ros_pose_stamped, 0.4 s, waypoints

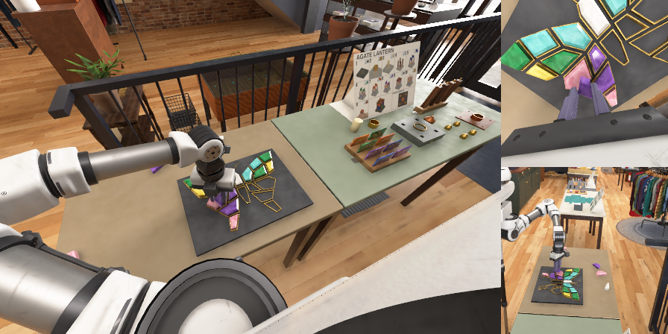R 561 -63 66, -1 0 -100, -49 -87 0, 25. Base. Camera 241 -31 574, 59 -26 -76, -40 -92 0
pose: {position: {x: 0.5615, y: -0.0627, z: 0.0658}, orientation: {x: 0.967, y: -0.253, z: -0.004, w: 0.001}}
gripper: {position: 0.0250}
base: {forward: 0.0000, left: 0.0000, turn_left: 0.000}

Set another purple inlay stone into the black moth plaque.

pose: {position: {x: 0.5772, y: -0.1519, z: 0.0646}, orientation: {x: 0.997, y: 0.082, z: -0.004, w: 0.001}}
gripper: {position: 0.0137}
base: {forward: 0.0000, left: 0.0002, turn_left: 0.000}
